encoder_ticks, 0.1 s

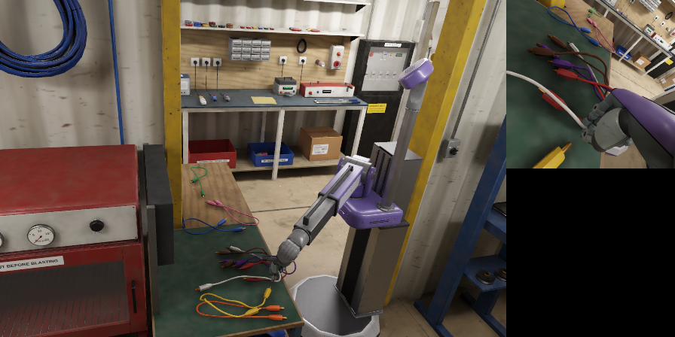R joints -40 84 223 -21 -103 143, 598 370 31, 12 13 -98, -21 -97 -15, 0, tips 15 37 123, 23 53 121, 7 51 124, -8 28 68, -17 30 59. Torso joints 703. Base. Camera 1098 1494 1157, -28 -85 -45, -96 28 8
1589,3000,223,1814,871,3680,0,15,37,123,23,53,121,7,51,124,-8,28,68,-17,30,59,703,0,0,2048

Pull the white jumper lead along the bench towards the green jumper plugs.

1589,3000,223,1814,871,3680,0,19,67,108,20,41,116,5,35,115,-8,28,64,-16,31,58,703,0,0,2048
